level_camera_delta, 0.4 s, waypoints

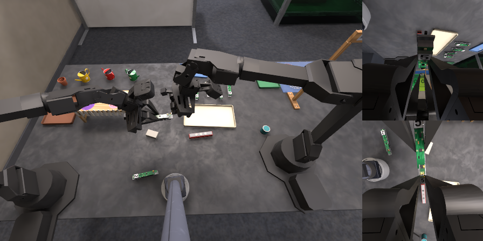R -21 445 305, -26 97 -3, -12 0 99, 8. L -82 466 296, 66 74 13, -13 -6 99, 15. Camera 653, 0 86 52, 100 0 0

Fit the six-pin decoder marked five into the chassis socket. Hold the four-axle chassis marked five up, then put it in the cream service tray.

R497505500500500499495 L500500500500500500495
